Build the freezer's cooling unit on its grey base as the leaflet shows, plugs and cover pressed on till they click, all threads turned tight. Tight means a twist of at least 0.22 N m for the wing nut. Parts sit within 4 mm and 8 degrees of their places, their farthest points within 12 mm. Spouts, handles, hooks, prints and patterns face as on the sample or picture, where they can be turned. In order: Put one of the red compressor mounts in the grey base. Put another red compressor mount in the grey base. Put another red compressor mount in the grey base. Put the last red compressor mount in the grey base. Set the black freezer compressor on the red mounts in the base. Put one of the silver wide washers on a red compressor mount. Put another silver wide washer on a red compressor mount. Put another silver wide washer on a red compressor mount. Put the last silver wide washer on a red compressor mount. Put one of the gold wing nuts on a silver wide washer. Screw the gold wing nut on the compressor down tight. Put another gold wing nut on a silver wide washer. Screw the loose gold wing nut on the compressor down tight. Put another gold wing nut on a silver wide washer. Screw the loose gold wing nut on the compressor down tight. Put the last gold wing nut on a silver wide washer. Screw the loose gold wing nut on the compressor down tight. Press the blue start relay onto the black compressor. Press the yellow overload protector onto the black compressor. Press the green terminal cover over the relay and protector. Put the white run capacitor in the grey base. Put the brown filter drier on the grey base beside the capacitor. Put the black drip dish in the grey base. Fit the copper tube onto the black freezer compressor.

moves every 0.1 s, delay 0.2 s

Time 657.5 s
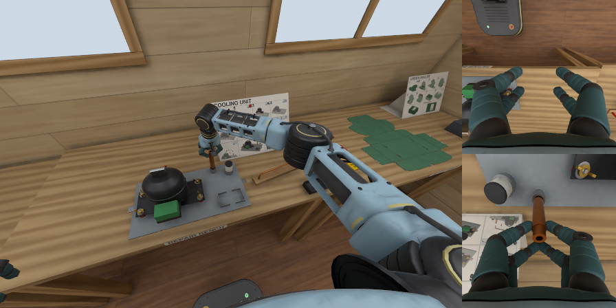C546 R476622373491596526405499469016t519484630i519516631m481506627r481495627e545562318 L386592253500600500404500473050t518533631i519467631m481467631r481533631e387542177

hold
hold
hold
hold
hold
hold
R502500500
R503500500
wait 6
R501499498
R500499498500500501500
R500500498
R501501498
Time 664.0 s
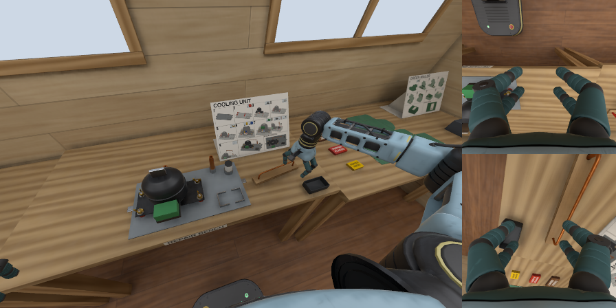C546 R572625354504600504441499581071t519456631i519544631m481543631r481456631e610557291 L385592254500600500404500473050t518533631i519467631m481467631r481533631e386542177

R554517488498520503500
R536517492499513502500
R520515495499507501500
R508509498500503500500
hold
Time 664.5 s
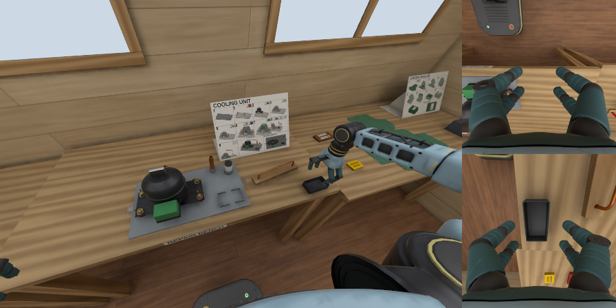C546 R596633349499600500469500595071t519456631i519544631m481543631r481456631e617555279 L385592254500600499404500473050t518533631i519467631m481467631r481533631e386542178

hold
hold
hold
hold
hold
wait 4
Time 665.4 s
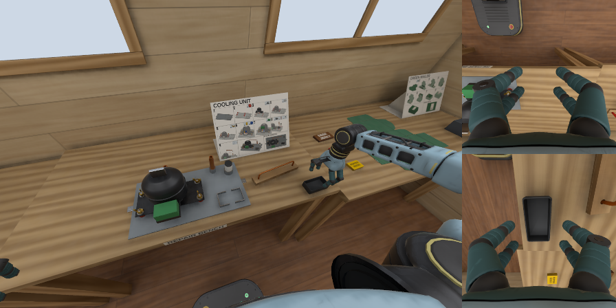C546 R597634349500600500470500595071t519456631i519544631m481543631r481456631e617555279 L385592254500600499404500473050t518533631i519467631m481467631r481533631e386542178

R499500498
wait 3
R500499499
hold
hold
R500505499
R500511498
R500520497500499500500
R500524497
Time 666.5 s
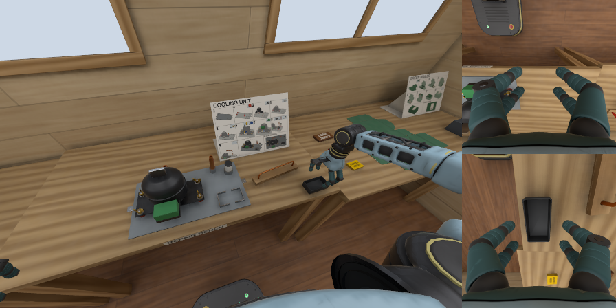C546 R597635349500600500470500595071t519456631i519544631m481543631r481456631e617555279 L385592254500600499404500473050t518533631i519467631m481467631r481533631e386542178

R500526497
R500523498
R500518498
R500513498t500507500i500494500m500495500r500506500
R500508499t500513500i500488500m500489500r500512500
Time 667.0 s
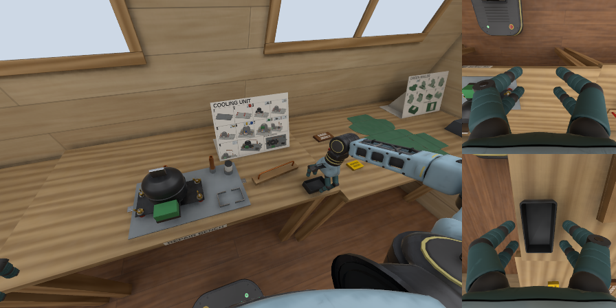C546 R597644348500600500469500595071t519456631i519544631m481543631r481456631e616557281 L385592254500600499404500473050t518533631i519467631m481467631r481533631e386542177

R500504499i500488500m500489500r500512500
R500502499t500503500i500495500m500496500r500505500
Rt500505500i500491499m500491499r500509499
Rt500510498i500484497m500485497r500515497
Rt500511498i500483497m500483497r500516497
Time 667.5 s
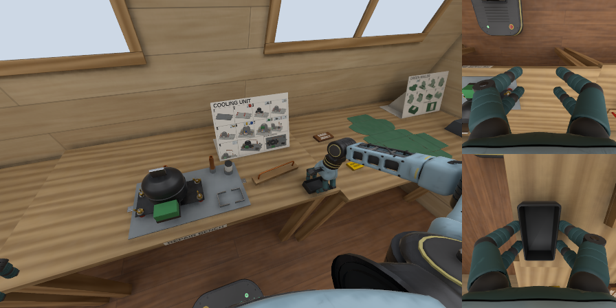C546 R597648348500600500469500595052t519467631i519534631m481535631r481467631e615558282 L385592254500600499404500473050t518533631i519467631m481467631r481533631e386542178

Rm500484497
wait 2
R498493499
R492486498
R473483495
R451486491
R433489489
R424490488500501499500e488503521
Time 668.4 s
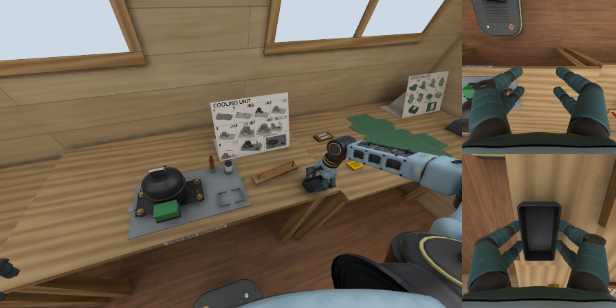C546 R594645348500600500469500595051t519467631i519534631m481534631r481467631e616558281 L385592254500600499404500473050t518533631i519467631m481467631r481533631e386542177

R422490488e484505525
R421490488
R421490487
R421490486
R421490487
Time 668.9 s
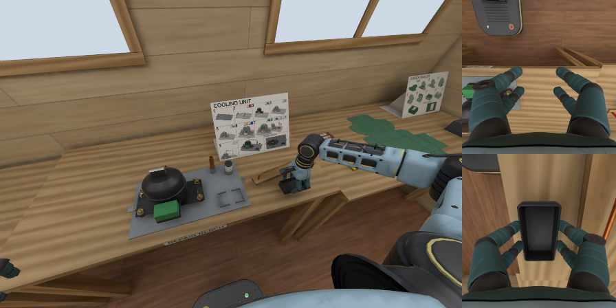C546 R560640343501600500470500595051t519467631i519534631m481534631r481467631e609561292 L385592254500600499404500473050t518533631i519467631m481467631r481533631e386542177

R421490487500501501500
R421490487e453509536
R421491487e448509534
R423492487e444507531
R427497487e441509526
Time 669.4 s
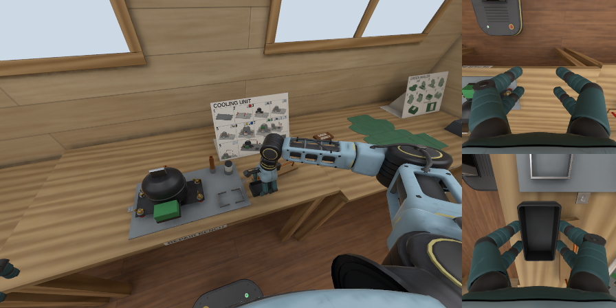C546 R526636337501600500471500596051t519467631i519534631m481534631r481467631e591566307 L385592254500600499404500473050t518533631i519467631m481467631r481533631e386542177

R442506490
R461516493500501501500
R481520496
R494518498500500501500
R500512499
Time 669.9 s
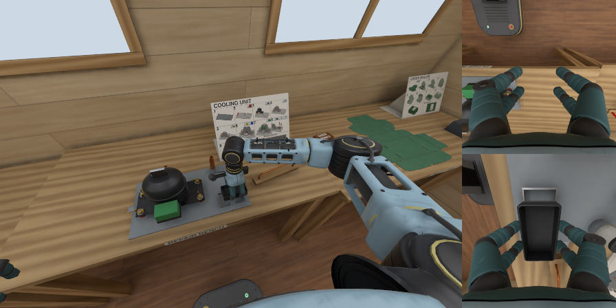C546 R501637333501600500471501596051t519467631i519534631m481534631r481467631e574569314 L385593253500600499404500473050t518533631i519467631m481467631r481533631e387542177

hold
hold
hold
hold
hold
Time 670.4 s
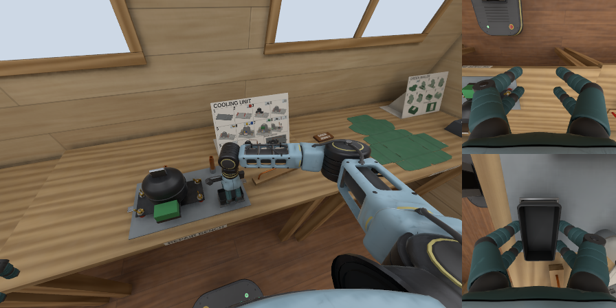C546 R499642333500600500471501596051t519467631i519534631m481534631r481467631e571572314 L385592253500600500404500473050t518533631i519467631m481467631r481533631e387542177

hold
hold
hold
hold
hold
R502500500
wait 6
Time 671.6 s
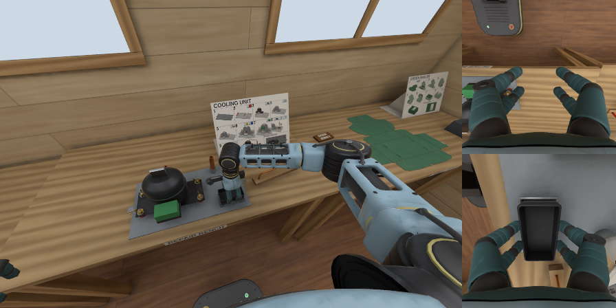C546 R499642333500600500471500596051t519467631i519534631m481534631r481467631e572572314 L385592253500600500404500473050t518533631i519467631m481467631r481533631e387542177

hold
R500500498501500500500
R499501497
hold
R501501499
R502502500
R503502500
R503502499
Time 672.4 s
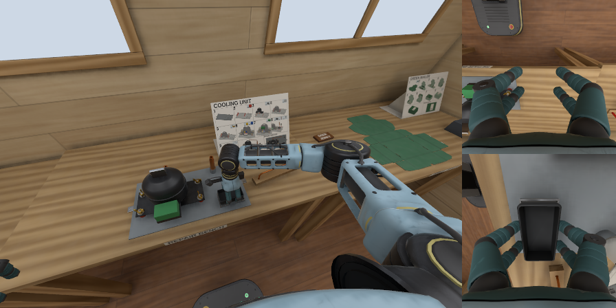C546 R499643333501600501471500596051t519467631i519534631m481534631r481467631e571572314 L385593253500600500404500473050t518533631i519467631m481467631r481533631e387542177

hold
R502502499
R501502500
R501503500
R501503499
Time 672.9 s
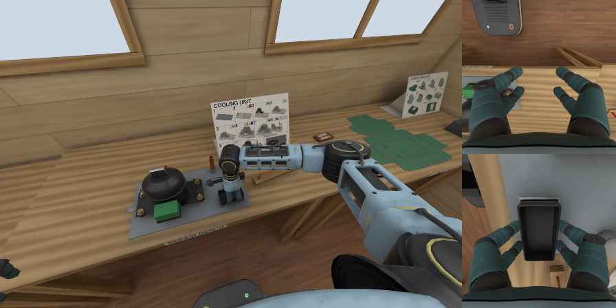C546 R499644333500600501471500596051t519467631i519534631m481534631r481467631e572572314 L385592253500600500404500473050t518533631i519467631m481467631r481533631e387542177

R501503499
R501504499
R501505500
R501505499
R501505500
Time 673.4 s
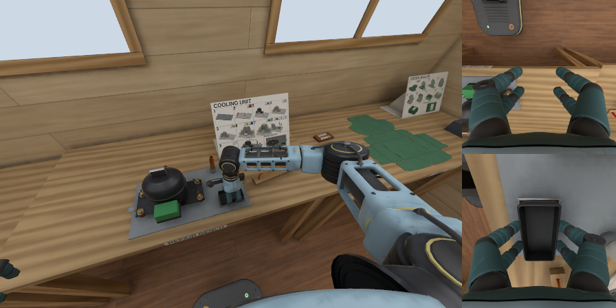C546 R499646333500600500471500596051t519467631i519534631m481534631r481467631e571573314 L385592253500600500404500473050t518533631i519467631m481467631r481533631e387542177

hold
hold
R501499499
hold
hold
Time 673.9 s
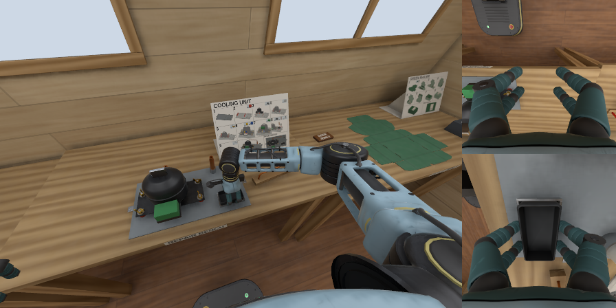C546 R499647333500600501471500596051t519467630i519534631m481534631r481467631e571574314 L385593254500600500404500473050t518533631i519467631m481467631r481533631e387542178

hold
hold
hold
Rt500505499i500491499m500491499r500508499
R501499500t500501500i500499500m500499500r500501500
Rt500498500i500502500m500502500r500498500
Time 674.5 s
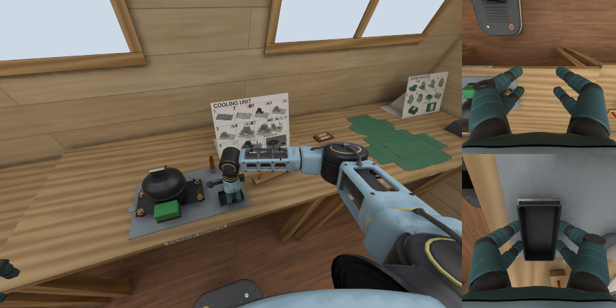C546 R499647333500600500471500596052t519467630i519534631m481534631r481467631e571574314 L385592254500600500404500473050t518533631i519467631m481467631r481533631e387542177

R501496500t500496500i500504500m500504500r500496500
R501489499t500493500i500507500m500507500r500493500
R504481501t500500501i500494500m500494500r500506500
R515472507502498504500t500500501i500488500m500488500r500512500
R530467516504496507500t500501500i500488500m500488500r500512500
R548471527506494512500i500488500m500488500r500512500
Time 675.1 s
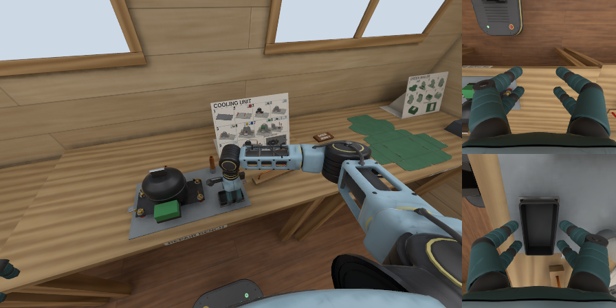C546 R500643333500600501471499596058t519462631i519537631m481536631r481465631e572572314 L385593253500600500404500473050t518533631i519467631m481467631r481533631e387542177

R561478535507493515500t500504499i500497499m500497499r500503499
R569486539508493517500t500510499i500492498m500491498r500508498
R570488541508493518500t500510500i500495500m500495500r500504500
R569490541507493518500t500511501i500496501
R567490539507494517500t500501500i500498500m500498500
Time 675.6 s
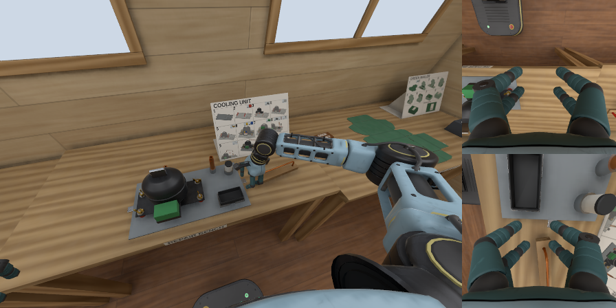C546 R520632346480598509464484592038t519469630i519523630m481523630r481478630e594566305 L385592253500600500404500473050t518533631i519467631m481467631r481533631e386542177

R559492535506495515500t500505499i500491498m500490498r500509498
R549494528505496513500t500501500i500499500m500499500r500501500
R535495520503497509500t500506499i500494498m500494498r500505498
R523496513502498506500t500503501i500504501m500504501r500496501
R512498507t500501500i500499500m500499500r500501500
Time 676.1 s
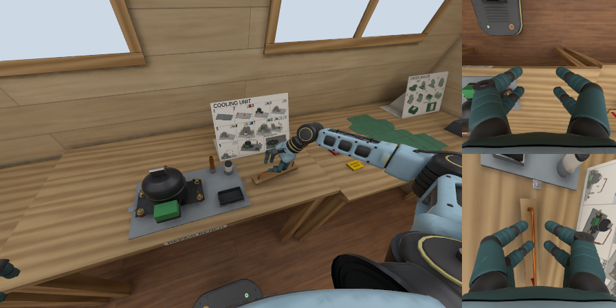C546 R545629362457589514463468587025t519476631i519517630m481516630r481484630e609562292 L385592254500600500404500473050t518533631i519467631m481467631r481533631e386542177

Rt500504499i500493498m500494498r500506498
R501499500501500500500t500501500i500503501m500503501r500497501
Re500496501
hold
hold
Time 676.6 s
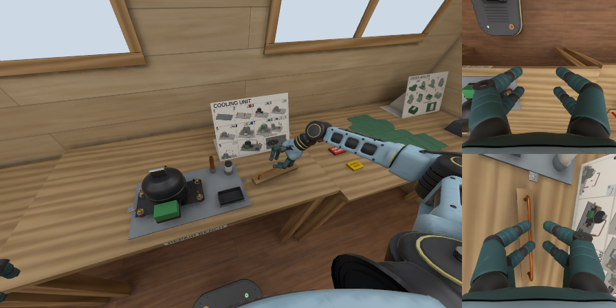C546 R549628365454587515463466586021t519480630i519517630m481517630r481483630e610562291 L385592254500600499404500473050t518533631i519467631m481467631r481533631e386542177

hold
hold
hold
hold
hold
R500500498
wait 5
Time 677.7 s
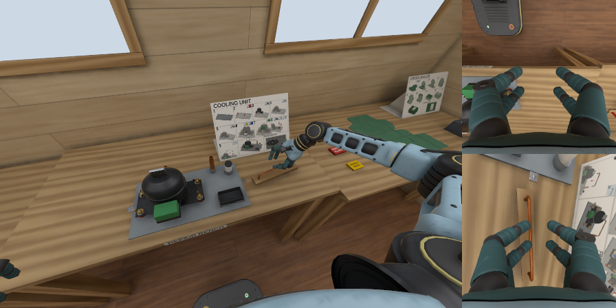C546 R549628364454588515463466586024t519480631i519520631m481519631r481480631e610561291 L385592254500600499404500473050t518533631i519467631m481467631r481533631e386542177

hold
R499508498
R498517497500499500500
R498526496
R498529497
R499527497
R499521498
R500512498500500500500
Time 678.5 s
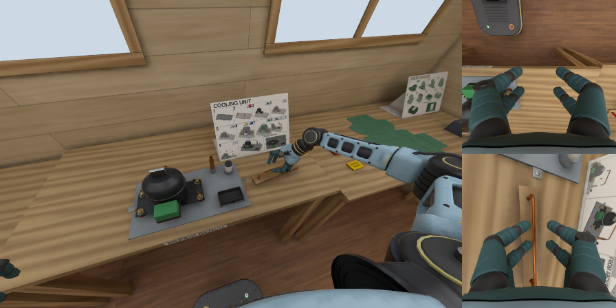C546 R549636364454587514462466586024t519480631i519520631m481519631r481480631e609563292 L385592254500600500404500473050t518533631i519467631m481467631r481533631e386542177

hold
hold
hold
Rt500504500i500495500m500495500r500505500
hold
Rt500504500i500495500m500495500r500505500
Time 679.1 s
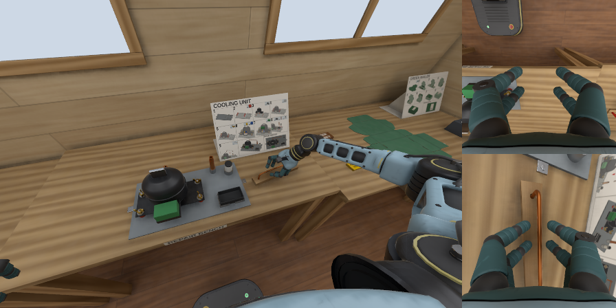C546 R548641363454588514462466586024t519480631i519520631m481519631r481480631e608565292 L385592254500600500404500473050t518533631i519467631m481467631r481533631e386542177

Rt500504500i500495500m500494500r500505500
Rt500504500i500495500m500495500r500505500
Rt500504500i500495500m500495500r500505500
Rt500504500i500495500m500494500r500505500
Rt500504500i500495500m500495500r500505500
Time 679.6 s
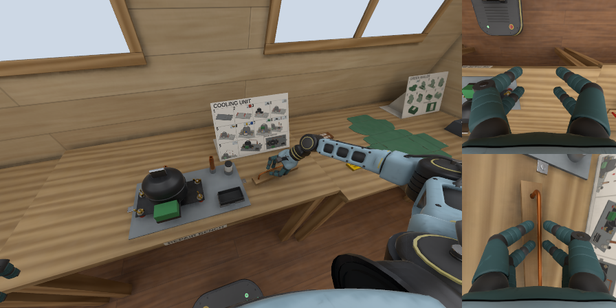C546 R548641363454588514462466586010t519487631i519513631m481511631r481488631e608565292 L385592254500600499404500473050t518533631i519467631m481467631r481533631e386542177

Rt500504500i500495500m500495500r500505500
Rt499500500i500498499m500499499r500501500
Rt500503498i500493496m500494497r500505497
Rt500506497i500489494m500490495r500509495
Ri500490495
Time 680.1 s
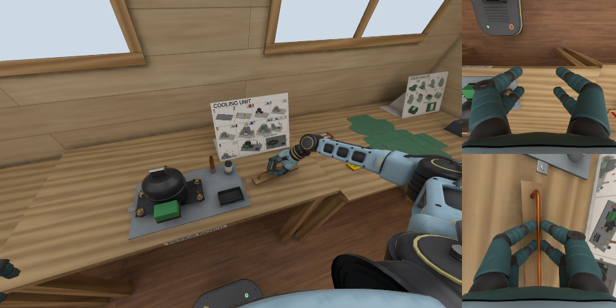C546 R548641363454588514462466586005t519489631i519510632m481507631r481492631e608565292 L385592254500600500404500473050t518533631i519467631m481467631r481533631e386542177

hold
Ri500491497
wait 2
R500492499
R498484499
R485475500
R469471499
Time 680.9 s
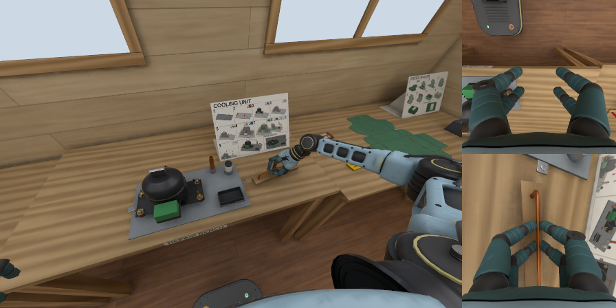C546 R548640363454588514462466586003t519490631i519508631m481505631r481493630e608565292 L385592254500600499404500473050t518533631i519467631m481467631r481533631e386542177

R449473499500501500500
R436477500500502500500
R428480500e472503528
R426481500500502500500e466502531
R426481499e462501531
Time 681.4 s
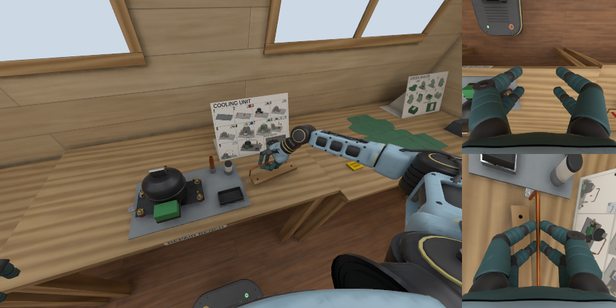C546 R531630364454588515463466586003t519490631i519508631m481504630r481495630e602565299 L385592254500600499404500473050t518533631i519467631m481467631r481533631e386542177

R426481499500502501500e458500530
R426481499500502501500e454501528
R426481499501502501500e448500527
R426481499501502500500e444499524
R426482499501502500500e440496521
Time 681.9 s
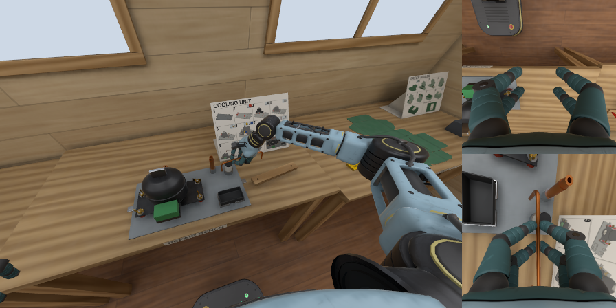C546 R502623364454588515465467588003t519490631i519508631m481503630r481495630e588565309 L385592253500600499404500473050t518533631i519467631m481467631r481533631e386542177

R426482499501502500500
R427481499501502501500
R429482499501502501500
R433482499500502501500
R442486499500502501500
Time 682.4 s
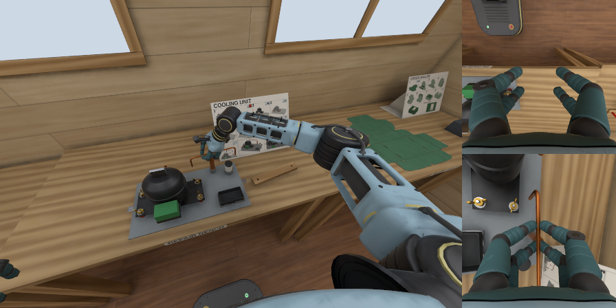C546 R470615364455588517467466588003t519490631i519508631m481503630r481495630e563563318 L385592253500600499404500473050t518533631i519467631m481467631r481533631e387542177

R453490499
R471499499
R486505499501501500500
R497507500
hold
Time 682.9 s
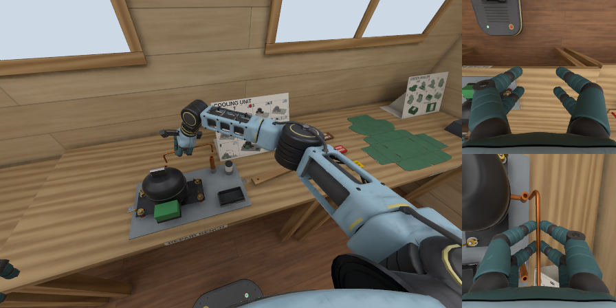C546 R447610363455588518469467589003t519490631i519508631m481503630r481495630e539561316 L386593253500600499404500473050t518533631i519467631m481467631r481533631e387542177

hold
hold
hold
hold
hold
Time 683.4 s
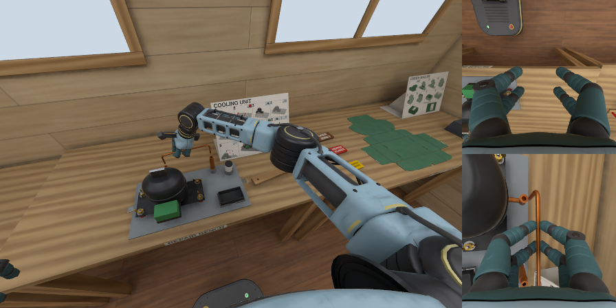C546 R445612364456588518470466589003t519490631i519508631m481503630r481495630e537562316 L386592253500600500404500473050t518533631i519467631m481467631r481533631e387542177

hold
hold
hold
hold
R502499499
R503499499
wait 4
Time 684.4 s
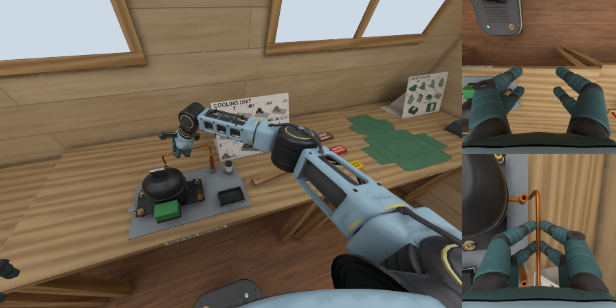C546 R446612364456588519470466589003t519490631i519508631m481503630r481495630e537562316 L386592253500600500404500473050t518533631i519467631m481467631r481533631e387542177

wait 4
R502499497
R502500496501501501500
R502501494
R502501493e505499501
R503501493500501501500e504498502
R503501494500502501500
R502501494
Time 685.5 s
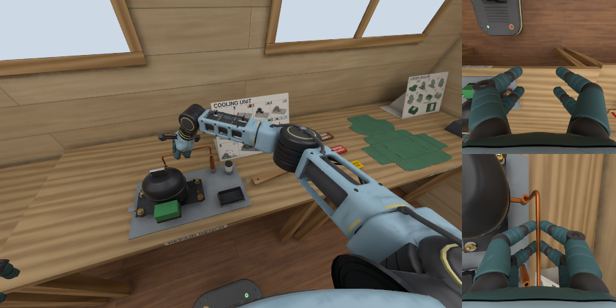C546 R446613362455587520471465589003t519490631i519508631m481503630r481495630e540562317 L386592253500600500404500473050t518533631i519467631m481467631r481533631e387542177

hold
R502500497
R502501499
R502501499i499491496
R502501499
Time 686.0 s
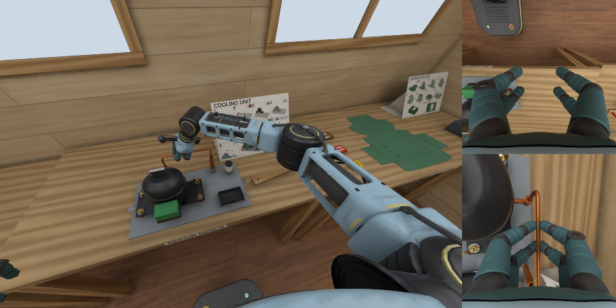C546 R446613360455587520473465590003t519490631i519508631m481503630r481495630e541562317 L386592253500600500404500473050t518533631i519467631m481467631r481533631e387542177

R501501499501500500500
R501502499
R501502500
hold
R501501500
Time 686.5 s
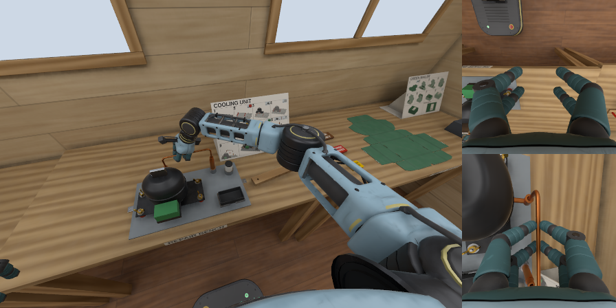C546 R446614361455587521473464589003t519490631i519508631m481503630r481495630e541562317 L386592253500600500404500473050t518533631i519467631m481467631r481533631e387542177

R501501499
R502502499i499491496
R502503499i499491495
R502503499
R501503499
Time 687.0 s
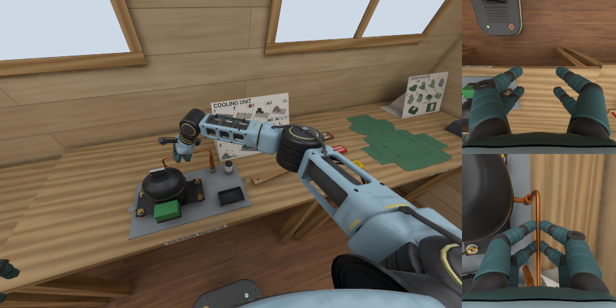C546 R446615361455587521473464589003t519490631i519508631m481503630r481495630e541563317 L386592253500600500404500473050t518533631i519467631m481467631r481533631e387542177

R501504499i499491496
R501505499
R501506499
R501506499
R502505499
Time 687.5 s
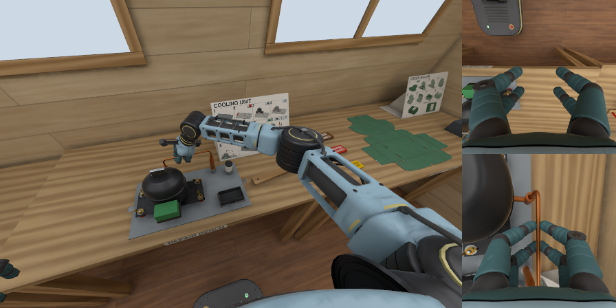C546 R446617361455587521473464589003t519490631i519508631m481504630r481494630e540564317 L386592253500600500404500473050t518533631i519467631m481467631r481533631e387542177

hold
hold
hold
Rt500503499i499495498m500496498r500504498
R501499500t500499500i500499500m500499500r500501500
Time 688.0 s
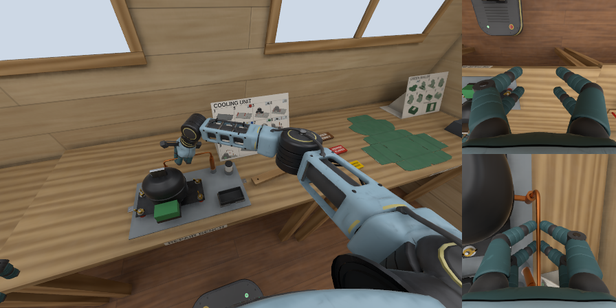C546 R446619361455587521473464589003t519490630i519508631m481504630r481494630e540565316 L386592253500600500404500473050t518533631i519467631m481467631r481533631e387542177

Rt500498500i500502500m500501500r500499500
R501498499t500496500i500504500m500503500r500497500
R501497499t500489500i500511500m500513500r500489500
Rt500484500i500516500m500518500r500484500
R501497499t500489500i500513500m500516500r500485500
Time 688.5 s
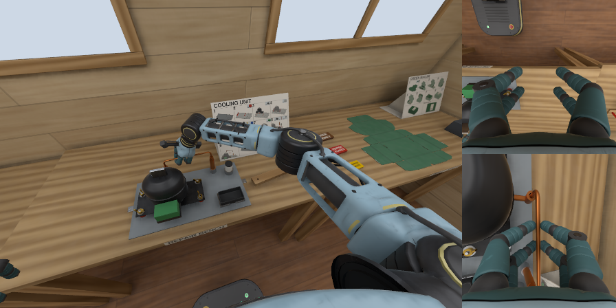C546 R446619361455587521473464589007t519487631i519510631m481507631r481491631e540565316 L386592253500600500404500473050t518533631i519467631m481467631r481533631e387542177

R502496498t500498500i500505500m500507500r500493500
R502491497t500493500i500510500m500512500r500488500
R504483494i500509500
R510469488500498500500m500509500
R519458482499495499500
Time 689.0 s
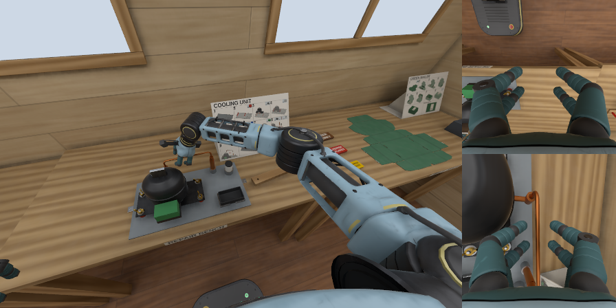C546 R446617360455587521473464589035t519474631i519525631m481524631r481475631e541564317 L386592253500600500404500473050t518533631i519467631m481467631r481533631e387542177

R538463478499489497500e539482507
R557476476498483494500
R569487476498478493500
R574491476497476492500
R574492475498475492500
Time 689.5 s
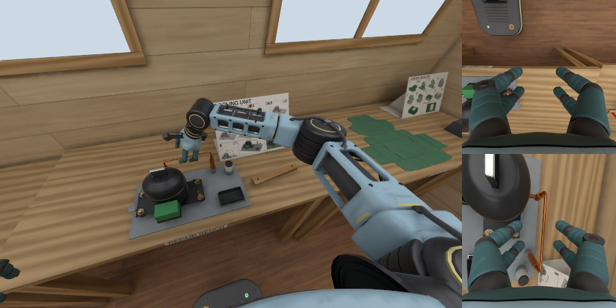C546 R457604354455588516463465586049t519468631i519533631m481533631r481467631e554558319 L386593253500600500404500473050t518533631i519467631m481467631r481533631e387542177

R574493475498475491500
R574493475499476491500e552492484
R574493475499476491500
R574493475500476491500
R574493474500476491500
